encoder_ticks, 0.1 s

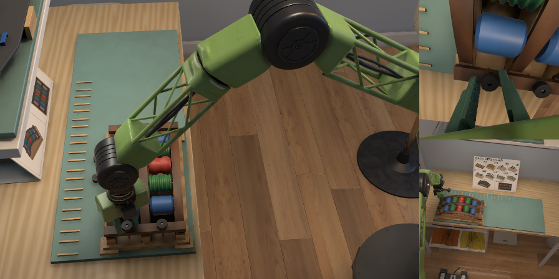R joints -20 53 84 0 43 -108, 932 310 857, 0 -1 -100, -79 -61 0, 33. Torso joints 648. Base. Camera 646 1050 2001, 8 -68 -73, -99 -13 1
1824,2652,3006,2044,2536,823,33,648,0,0,2048

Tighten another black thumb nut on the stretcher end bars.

1824,2652,3007,2043,2535,597,33,648,0,0,2048
